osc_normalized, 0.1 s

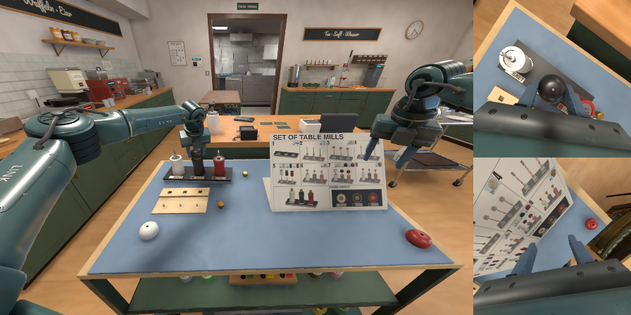R 577 -303 1079, 16 -6 -98, -37 -93 0, 62. L 658 313 983, 31 21 -93, 56 -83 1, 48. Base. Camera 117 19 1311, 84 18 -51, 21 -98 0

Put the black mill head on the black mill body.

[0.000, 0.000, 0.000, 0.000, 0.000, 0.000, -0.14, 0.003, 0.002, -0.006, 0.000, 0.000, 0.000, 0.30, 0.000, 0.000, 0.000]
